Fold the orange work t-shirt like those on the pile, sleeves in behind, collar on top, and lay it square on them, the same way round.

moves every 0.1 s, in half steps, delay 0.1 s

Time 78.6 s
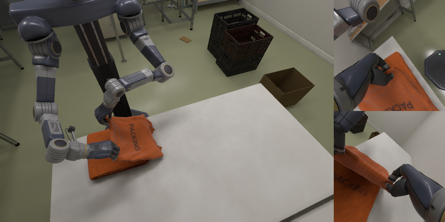C555 R432687321516599506593483534001t516544622i518561626m505559626r487552622l472554610e352659362 L417687369510599504594490534002t516458623i516440626m504443626r487447622l472447610e492654424

R502498502 L502498504
R504498502
hold
R500498504500500498500
hold
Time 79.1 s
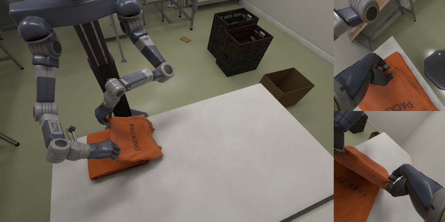C555 R432687321516599506593483534001t516544622i518561626m505559626r487552622l472554610e352659362 L417687369509599504594490534002t516458623i516440626m504443626r487447622l472447610e492654424

hold
R498500502 L498502502
R494504499 L494506499
R488508499 L488510499500500498500
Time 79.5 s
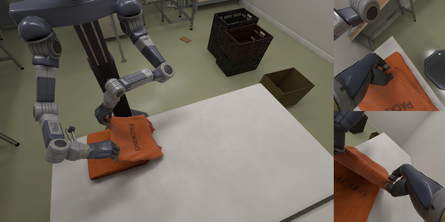C555 R431688321516598506592483534001t516544622i518561626m505559626r487552622l472554610e351659362 L417688369510599504594490534002t516458623i516440626m504443626r487447622l472447610e492655424

R486512498500500498500 L486512496
R482514496e490500501 L482514496
R481516494502500498500 L480516496500500498500
R481518494502500496500 L480518496
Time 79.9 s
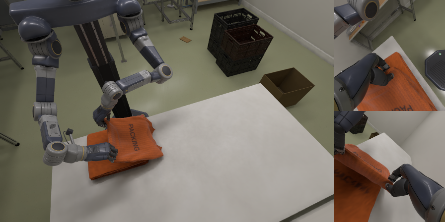C555 R428690320517598506592481534001t516544622i518561626m505559626r487552622l472554610e350660363 L413691368511599504593489534002t516458623i516440626m504443626r487447622l472447610e490655422

R480518496 L481518494
R480516496500500498500 L480518496500500498500
R480516496500500498500 L480516496
R478516496 L481516494
